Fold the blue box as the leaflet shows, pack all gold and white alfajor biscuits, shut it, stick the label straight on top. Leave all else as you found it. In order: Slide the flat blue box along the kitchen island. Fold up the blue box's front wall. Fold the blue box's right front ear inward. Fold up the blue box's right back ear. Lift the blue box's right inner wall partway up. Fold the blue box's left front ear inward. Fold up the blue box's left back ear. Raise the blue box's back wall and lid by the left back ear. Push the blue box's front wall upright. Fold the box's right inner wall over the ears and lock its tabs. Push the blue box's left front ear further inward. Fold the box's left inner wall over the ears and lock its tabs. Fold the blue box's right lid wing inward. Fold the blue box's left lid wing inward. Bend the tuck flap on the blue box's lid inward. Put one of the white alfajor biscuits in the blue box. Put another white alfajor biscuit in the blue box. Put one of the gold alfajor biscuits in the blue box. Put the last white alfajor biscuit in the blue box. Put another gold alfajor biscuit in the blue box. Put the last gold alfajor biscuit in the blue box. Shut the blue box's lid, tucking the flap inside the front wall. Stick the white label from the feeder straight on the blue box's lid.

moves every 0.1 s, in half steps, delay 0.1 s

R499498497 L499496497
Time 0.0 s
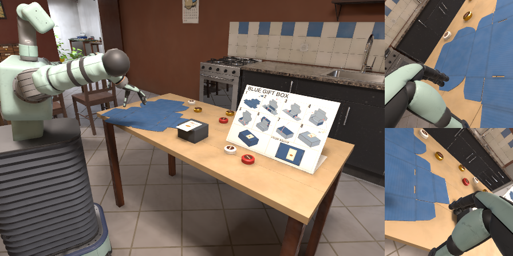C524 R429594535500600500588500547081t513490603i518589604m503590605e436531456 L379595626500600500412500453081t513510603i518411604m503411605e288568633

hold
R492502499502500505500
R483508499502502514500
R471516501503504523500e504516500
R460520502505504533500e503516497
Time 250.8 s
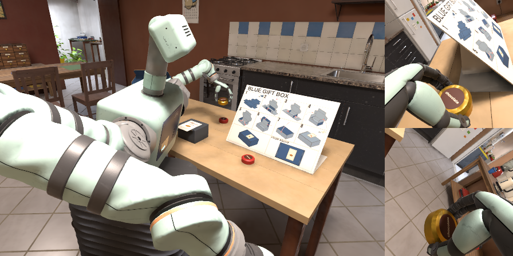C524 R524593304505599490599497514049t513508604i518570605m503569605e433520312 L542595553498595468401504516050t513492604i518430605m503430605e457582552

L469486412500538500500
L489488406500538500500e515496506
L516492404499534502500e540498518
L539494406497530501500
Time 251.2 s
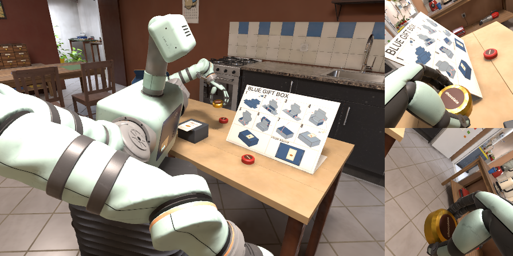C524 R524593304505599490599496514049t513508604i518570605m503569605e433520312 L535592533490595471410503544050t513492604i518430605m503430605e454581551

L549494408497528501500
L551494409498526499500
L551494409496524498500
L549496408497524497500
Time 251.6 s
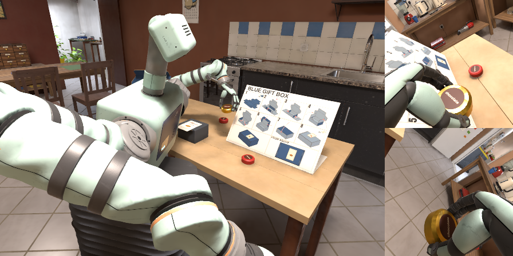C524 R524593304505599490599497514049t513508604i518570605m503569605e433520312 L545591513482595474422502562050t513492604i518430605m503430605e470577557

L546498406499524497500
L545502404499522497500
L541504402498522499500
L537504401496522498500
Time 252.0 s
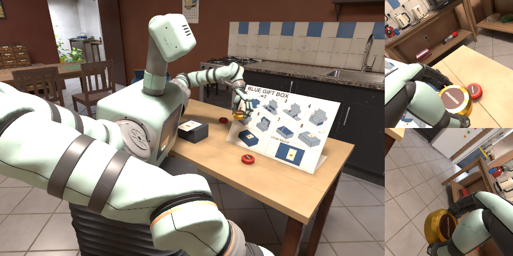C524 R524593304505599490599497514049t513508604i518570605m503569605e433520312 L556592492478595478434502575050t513492604i518430605m503430605e492569558

L537504401497520497500
L534502408497518497500
L522500446497510497500
hold
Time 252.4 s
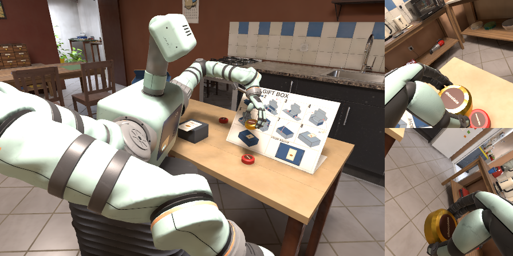C524 R524593304505599490599497514049t513508604i518570605m503569605e433520313 L564594470474595482448502586050t513492604i518430605m503430605e514547550

hold
hold
hold
hold
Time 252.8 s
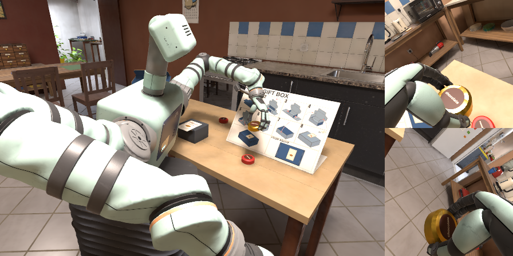C524 R524592304505599490599496514049t513508604i518570605m503569605e433520313 L565594469475595481449504586050t512492604i518430605m503430605e515544549

R498494499 L498492499
R496482500e496494494 L497480501e498474495
R495468502e493484490 L495468502e496442489
R496456500499500497500e493470486 L492456503501500498500e493414482
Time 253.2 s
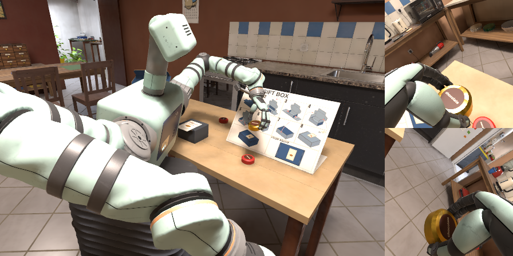C524 R524591304505599491599497514049t513508605i518570605m503569605e432520312 L566592468475595481449504586050t512492604i518430605m503430605e515543549

R496450500e495466487 L494448504501500498500e493402477
R496444500e494464489 L497444503e492408479
R498450499e496466489 L497448501e495420481
R500456500e499466488 L497456501e498434486
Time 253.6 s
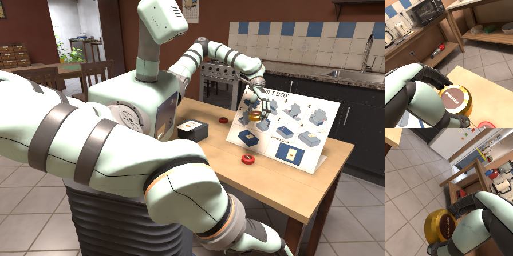C524 R524580304506599490599496514049t513508605i518570605m503569605e430512310 L565581469476595481449504586050t512492604i518430605m503430605e513524545

R500458500e500466489 L499460502e500446489
R499458502e500466491 L499460502e499452493
R497458501e498468490 L497458501e500458496
R497458501e498468490 L497456501e500458496
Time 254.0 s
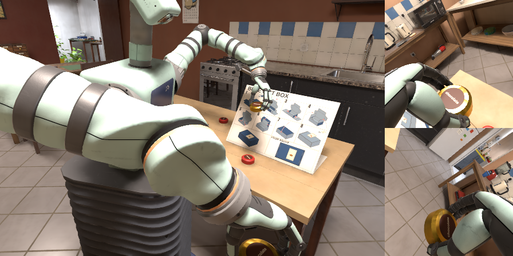C524 R524571304506599490599496514049t513508605i518570605m503569605e430504308 L565572469475595481449504586050t512492604i518430605m503430605e512511542

R497458501e500468491 L499458502e501456494
R499458502e500470491 L498460499e500458496
R500460500e500470491 L500460500e500460496
R498460499e501470492 L499460502e500462496
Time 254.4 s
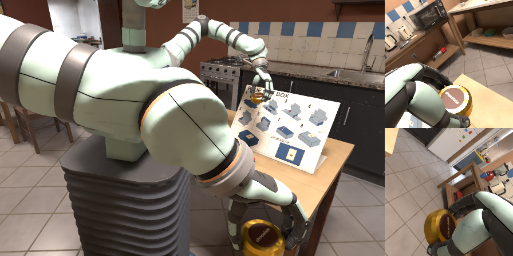C524 R524562304506599490599496514049t513508604i518570605m503569605e429497306 L565563468475595481449504586050t512492604i518430605m503430605e512502542

R498462499e501470492 L499464502e502462496
R499472502e505472489 L497474501500500500500e505462493
R499486502500500500500e505484493 L497486501
L500494500
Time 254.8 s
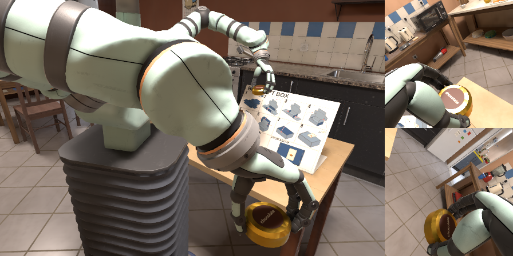C524 R524555304506599490599496514049t513508604i518570605m503569605e429491304 L565556468475595481449504586050t512492604i518430605m503430605e512493541

hold
R500494500500500500500
Lt502483498i499511499
L497496503500500500500
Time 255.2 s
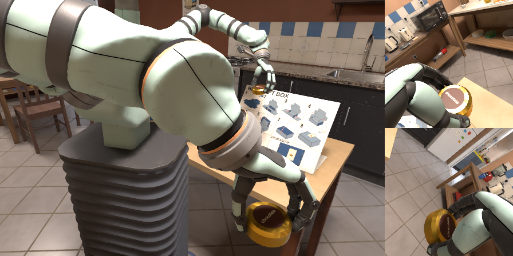C524 R525555304505599491599496514049t513508604i518570605m503569605e430490304 L566556468475595481449504586050t512492604i518430605m503430605e513492540

B499501503
B496503511
R497494503 B492505522
B489508533
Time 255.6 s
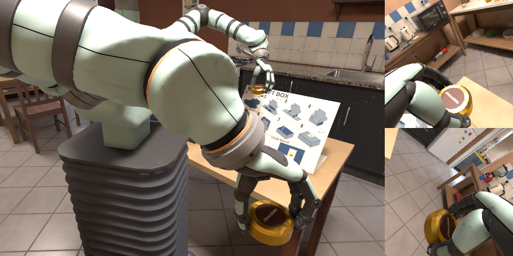C524 R526555305505599491599496516049t513508604i518570605m503569605e431490305 L565556470475595481448503585050t513492605i517430605m503430605e510492542

B485510543
B482512552
B479514561
B477516567
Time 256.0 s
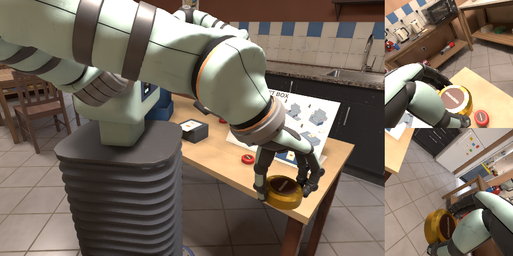C524 R536555322506599492596496528049t513508604i518570605m503569605e441490309 L553556490478595478437503578050t513492605i517430605m503430605e490492554

B475517571
B474517575
B473517576
B473517576
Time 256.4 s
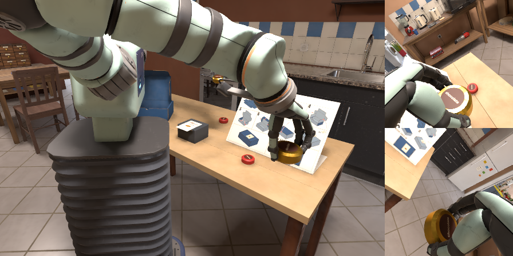C524 R548555352508599493587496548049t513508604i518570605m503569605e459490318 L528556520483595473422504562050t513492605i517430605m503430605e452492568

Lt500483498 B474517574
B475517571
Rt500517498m500494499 L499496497 B477515566
B479514560
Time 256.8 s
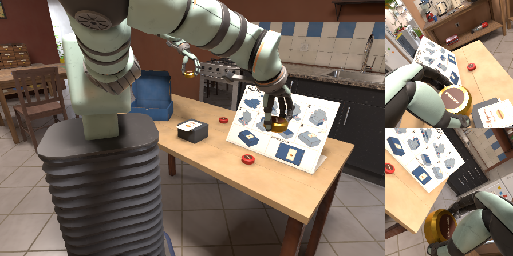C524 R553555385510599495574496567049t513508604i518570605m503569605e474490332 L495556544490595470410504542050t513492605i517430605m503430605e410492574

B482512551
B485510542
B489508532
B493505521
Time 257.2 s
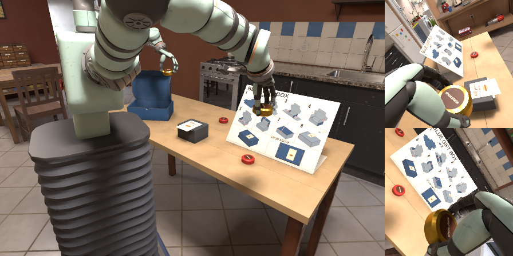C524 R552554409510599497562496578049t513508604i517570605m503569605e483490343 L468556557495595469404504527050t513492604i517430605m503430605e381492572

R503498499 B497502510
B500503507
B503508514
B505514526
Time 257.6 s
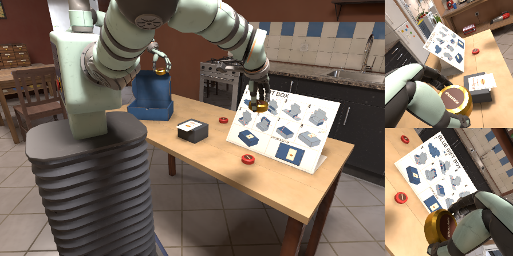C524 R551555415510599497559496581049t513508604i517570605m503569605e486490347 L461556559496595469403504523050t513492604i517430605m503430605e373492571

B507521539
B509527550
B511533559
B511536565
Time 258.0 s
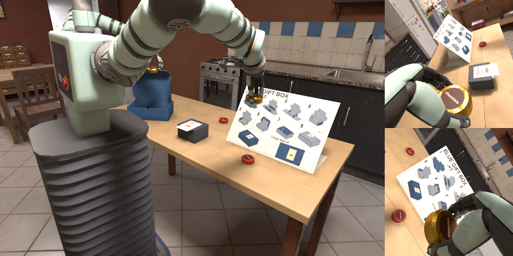C524 R552555440510599499549496587049t513508604i517570605m503569605e495490366 L447555573500595469401503511050t513492604i517430605m503430605e356492575

B512539571
B512540573
B512540573
B511539570
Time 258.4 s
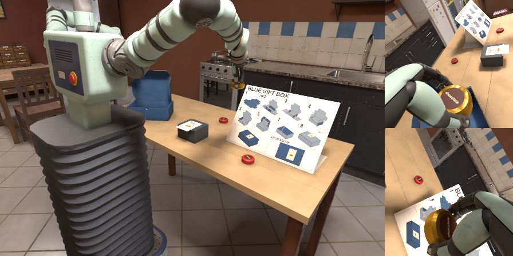C524 R546555488510599501529496596049t513508604i517570605m503569605e505490402 L414556595506595469401503490050t513492604i517430605m503430605e326492577

B511536566
B510532560
B509528550
B507522539
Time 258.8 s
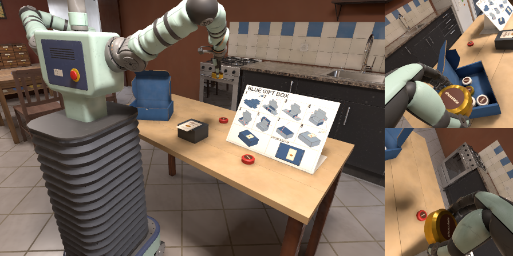C524 R530554531511599503509496600049t513508604i517570605m503569605e508490438 L379556608513595471405504470050t513492604i517430605m503430605e297492572

B505515527
B503507515
hold
hold
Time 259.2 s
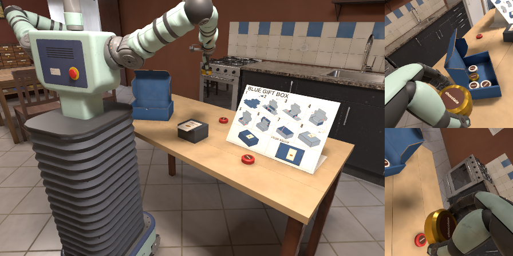C524 R520554548510599504500496600049t513508604i517570605m503569605e507490454 L363556612516595472408504461050t513492604i517430605m503430605e285492569

hold
hold
Lt499483498m501507498
hold
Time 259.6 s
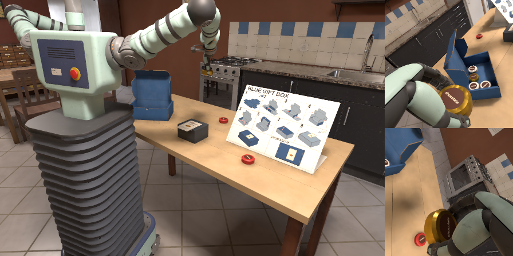C524 R522555548510599504500496600049t513508604i517570605m503569605e508490454 L364555611515595473408503461050t513492604i517430605m503430605e285492569

hold
hold
hold
L497496497
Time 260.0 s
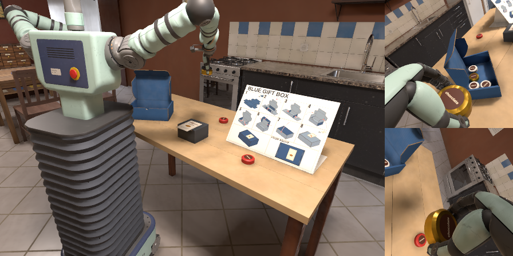C524 R521555548510599504500496600049t513508604i517570605m503569605e508490454 L364556612515595473408504461050t511492604i517430605m504429605e285492569

L485500500500498500500t502483498m500507499
L463506504502494501500
L440510507504490502500
L421516505504486502500
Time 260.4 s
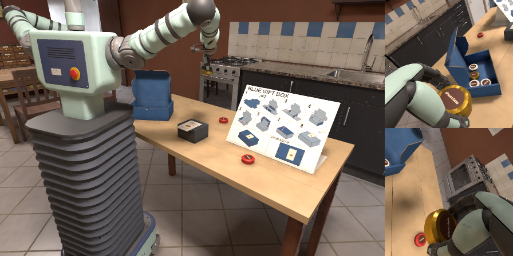C524 R521555548510599504500496600049t513508604i517570605m503569605e508490454 L360557612515595473409503459050t512492604i517430605m503429605e283494567

L408528501504482502500
L406540496504480502500e439556445
L419546491505482504500e443580446
L438554488505484504500e450604450
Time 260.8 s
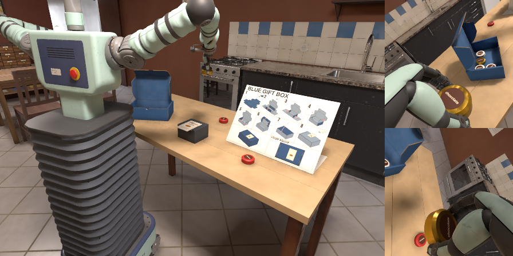C524 R521555548510599504500496600049t513508604i517570605m503569605e508490454 L341563613518596479415504448050t512492604i517430605m503429605e270503556

L450564485505484504500e460622447
L468586477505484504500e477632448
L502612470506486507500e494626460
L547616468508492508500e515618487
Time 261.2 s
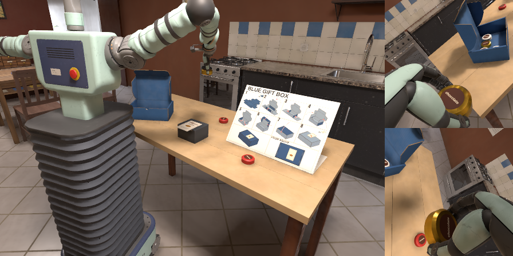C524 R521555548510599504500496600049t513508604i517570605m503569605e508490454 L330580609518597484422504437050t512492604i517430605m503429605e262530544

L594596471508500508500e534612517
L626574472507506505500e553610543
L640546474507508503500t502483498
L640522474507510503500
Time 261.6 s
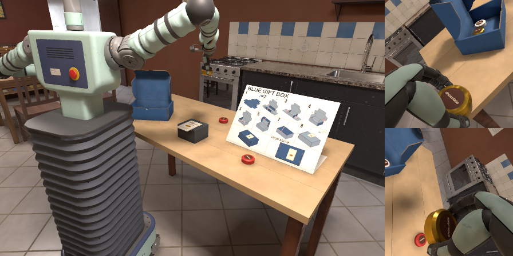C524 R521554548510599504500496600049t513508604i517570605m503569605e508490454 L348603603513598489423503436050t512492604i517430605m503429605e269556547

L629504474505512502500e577556569
L612492473505510502500e573536567
L592484475504510502500e566524558
L571482477502508501500e556516547
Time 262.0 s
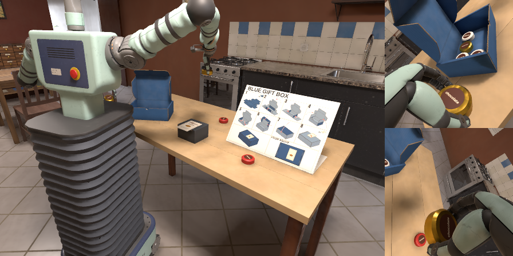C524 R521555548510599504500496600049t513508604i517570605m503569605e508490454 L377606598510599492418503443050t513492604i517430605m503430605e286570562

L552484481502506501500e542508534
L532490488e526504520
L513494495
L501496498
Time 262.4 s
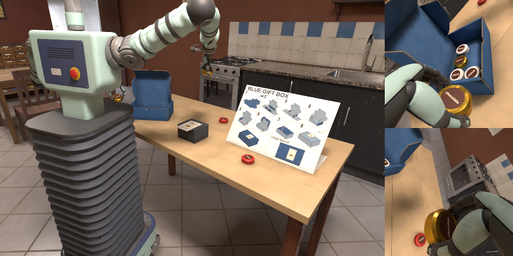C524 R521555548510599504500496600049t513508604i517570605m503569605e508490454 L390603595508599493416503446050t513492604i517430605m503430605e295572570

hold
hold
hold
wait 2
L494498499
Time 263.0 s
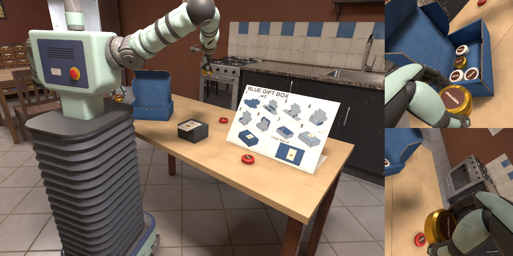C524 R521555548510599504500496600049t513508604i517570605m503569605e508490454 L391603595508599493416503447050t513492604i517430605m503430605e296572570

Rt499517498
hold
hold
R480528522500484500500 L542500499499498497500
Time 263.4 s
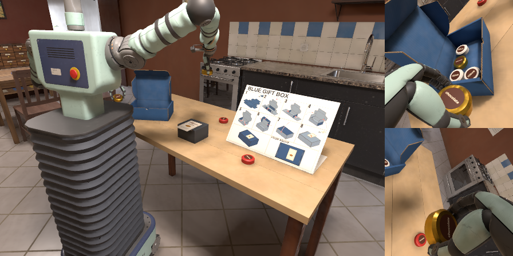C524 R521555548510599504500496600049t512508604i517570605m503569605e508490454 L390603595508599493416503446050t513492604i517430605m503430605e295572570

R463558545499470502500 L587504501495494496500
R459570554499464502500 L604506502493494495500
R460570552500464500500 L604504502493494495500
R458568551500464500500 L600504500492492494500
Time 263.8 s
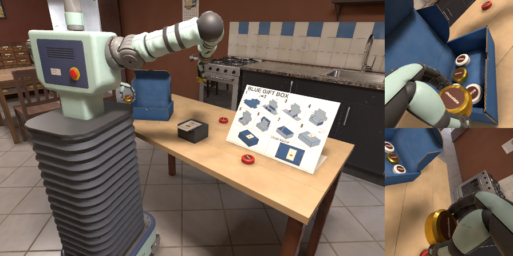C524 R514568557508600505478497597049t512508604i517570605m503569605e516502461 L408605595511599489418503443050t513492604i517430605m503430605e310578574

R454566550501464503500 L595504498492492492500
R452566549502464501500 L595504498490494489500
R453566552500466500500 L597506499486496487500
R455566552500466500500t502517498 L596508501485496485500
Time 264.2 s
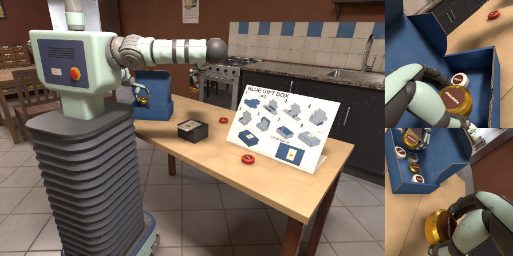C524 R504584569505600507452497587049t512508604i517570605m503569605e522523474 L431607596518597482421503439050t513492604i517430605m503430605e330581577

R455566552500464500500 L594514500481496483500
R456566551500466500500 L577536499479496482500
R458562547502468501500 L556560496482498481500
R473534527502480501500 L528570495487498485500e521506487
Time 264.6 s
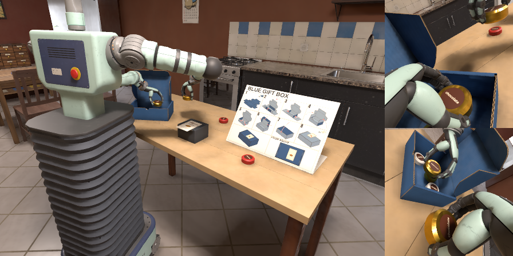C524 R495600581502600507430497571049t513508604i517570605m503569605e520541490 L450614596529590468422503437050t513492604i517430605m503430605e347582575

R488506508 L508570497493498490500e509502495
L498562499
L496552498499500497500
L496530498
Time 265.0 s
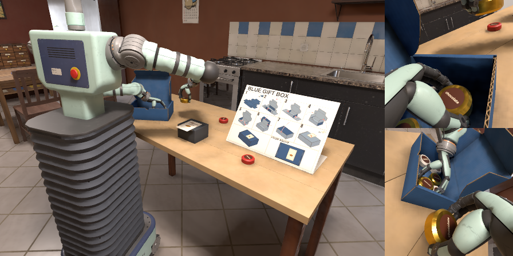C524 R492603583502600508426496567049t513508604i517570605m503569605e518546495 L453629595534587464423504437050t513492604i517430605m503430605e350583573

hold
L496498500500498500500
hold
hold
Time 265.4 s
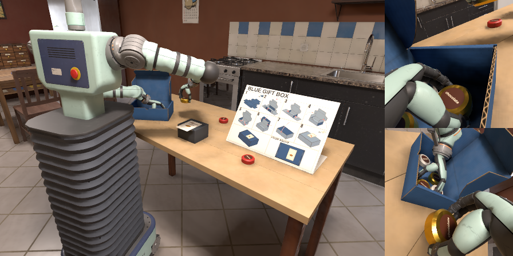C524 R492603584502600508426496567049t513508604i517570605m503569605e518546495 L453631595535587464423504436050t513492604i517430605m503430605e351584572

hold
L498498499t500487499i500508500m500505500
Lt500496500i500503500m500502500
Lt500501500i500499500m500499500
Lt500501500i500499500
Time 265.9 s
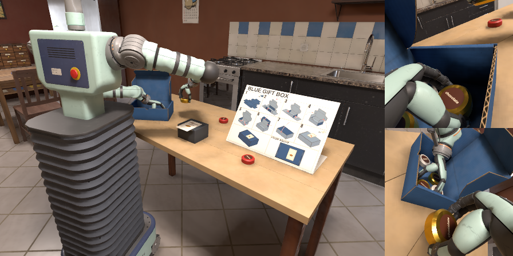C524 R492603583502600508426496567049t513508604i517570605m503569605e518546495 L453631595535587464423504436051t513492604i518429606m503429605e351584572

Lt500501500i500498500m500498500
Lt500502500i500498500m500497500
Lt500506500i500495500m500494500
Lt500505500i500495500
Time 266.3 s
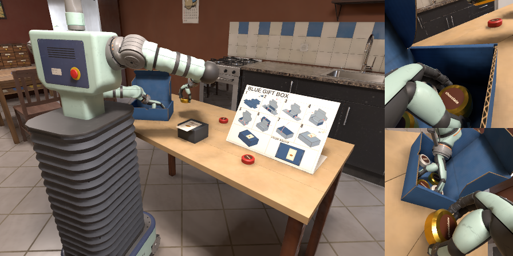C524 R492603583502600508426496567049t513508604i517570605m503569605e518546495 L453631595535587464423504436055t513495604i518427605m503427605e351584572

Lt500503500
hold
hold
hold
L498488499
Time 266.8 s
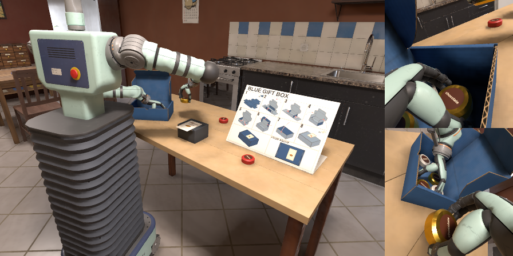C524 R492603583502600508426496567049t513508604i517570605m503569605e518546495 L453631595535587464423504436064t513499605i518423606m503422605e351584572

L496452498505502504500
L491412496510502507500
L477400497513500510500
L463406499518500514500
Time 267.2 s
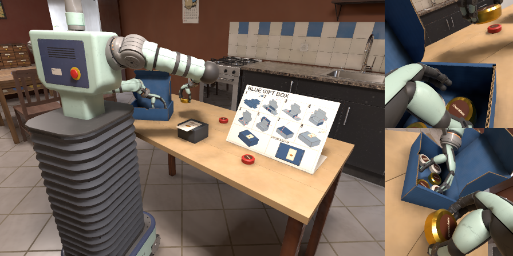C524 R492603583502600508426496567049t513508604i517570605m503569605e518546495 L452619595531590468423504437064t513499605i518423605m503422605e349582574

L437434499519502517500
R491496500 L411462498519504517500
R458500510501502498500 L398478499518504514500
R423504521501504498500t502517498m501494500e492506534 L395486500514504513500
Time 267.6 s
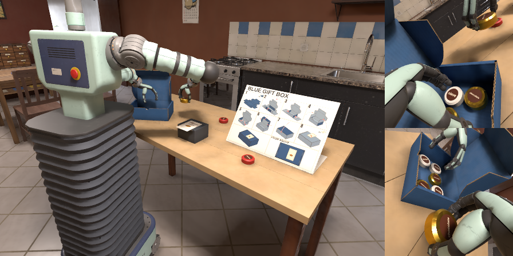C524 R491603584502600508426496567049t513508604i517570605m503569605e518546495 L436607596520596482421505438064t513499605i518422605m503422605e339580579

R408504525500506500500 L396490502510504511500
R405504526500506500500 L395492504507504510500
R408504525501504498500 L395494506503504508500
R408506525503504499500 L396496509499504506500
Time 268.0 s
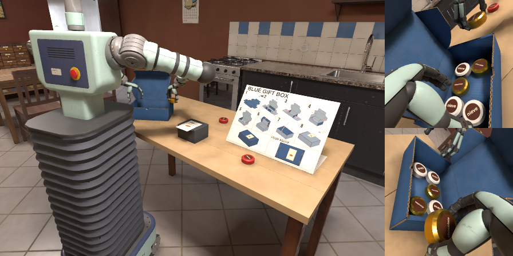C524 R471605590503600508429497570049t514508605i517570605m503569606e515548504 L413605597513599489420504441064t513499605i518422605m503422605e319577579

R407506522503506499500 L401498516494500504500
R408508521 L412502522487496501500
R408512514500504500500 L442506531479490497500
R410520511500506500500 L474508539473484492500
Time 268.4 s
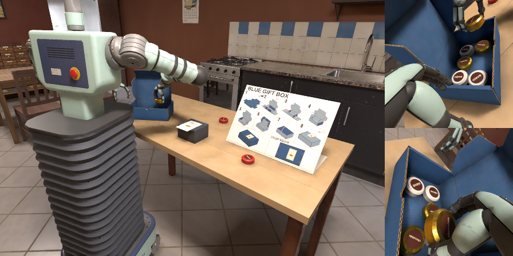C524 R450607595504600508431497573049t514508605i517570605m503569606e508554515 L393605600512598483421499439064t513499605i518422605m503422605e299570575

R432542505502506501500 L495510541471482492500
R456566500 L504510541471480492500
R477570497 L507508538472480490500
R493562497 L507510538472482490500
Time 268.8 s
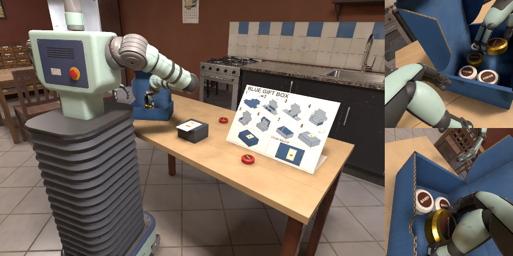C524 R437619596504600508434497575049t514508605i517570605m503569606e499564521 L392608610523590464430489430064t513499605i518422605m503422605e299568577

R500556496 L507510538472482490500
R502548496 L507510538472480490500
R501526498 L507510538472480490500
R501506498 L508512536472480490500
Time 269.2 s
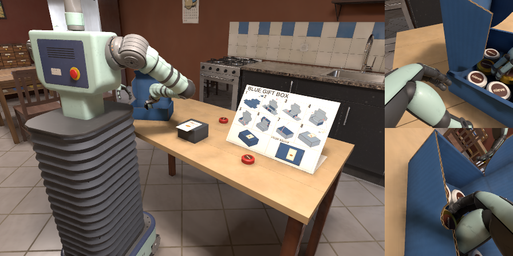C524 R436631596504600508434496575049t514508605i517570605m503569606e494570519 L394610618536578448439478424064t513499605i518422605m503422605e304569579

L508512536472480490500
L508510536472480490500
L511512535472482490500
L519512530475482491500
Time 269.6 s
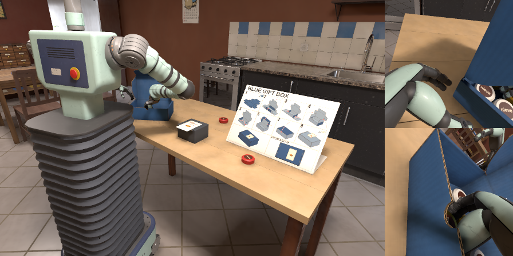C524 R436631596504600509434496575049t514508605i517570605m503569606e494571519 L397613627551561439448465422064t513499605i518422605m503422605e310571581

L545506511485488495500
L565498491494494499500
L546496490
Rt500517498m501494499 L516496494
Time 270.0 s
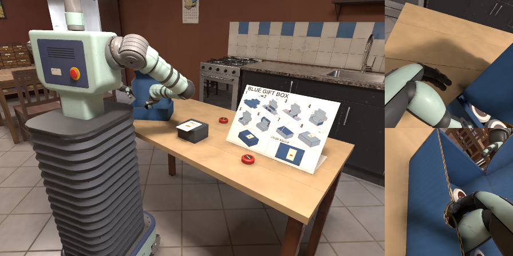C524 R436631596504600508434496575049t514508605i517570605m503569606e494571519 L407614629557552436452458423064t513499605i518422605m503422605e320572584

hold
hold
Rt500513499i500492500m500495499 Lt500497500i500502500m500503500
Rt500504500i500497500m500498500 Lt500495500i500504500m500505500
